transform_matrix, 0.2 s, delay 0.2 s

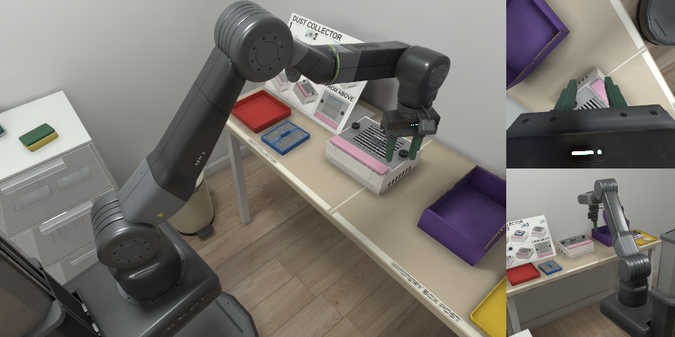R 659 -261 178, -4 -7 -100, -75 66 -2, 45. Camera 25 -478 765, 43 55 -72, 73 -68 -7
matrix: -0.656 -0.754 -0.035 0.659 -0.751 0.657 -0.065 -0.261 0.072 -0.016 -0.997 0.178; gripper: 0.045

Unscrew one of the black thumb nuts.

matrix: -0.879 -0.477 -0.004 0.745 -0.477 0.879 -0.005 -0.244 0.006 -0.002 -1.000 0.159
